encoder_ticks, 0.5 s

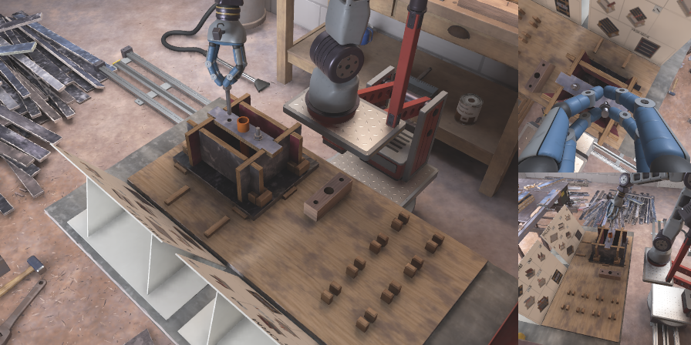R joints 20 -11 121 23 56 28, 682 -55 1182, 36 22 -91, 52 -86 0, 0, tips 18 -8 146, 18 5 146, -18 12 147, -18 -12 147. Torso joints 399. Camera 1382 783 1984, -48 -49 -73, -70 71 -2
2273,1924,3428,2315,2684,2368,0,18,-8,146,18,5,146,-18,12,147,-18,-12,147,399

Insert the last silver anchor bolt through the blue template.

2276,1931,3438,2319,2670,2361,0,18,-6,145,18,2,145,-18,6,145,-18,-6,145,399
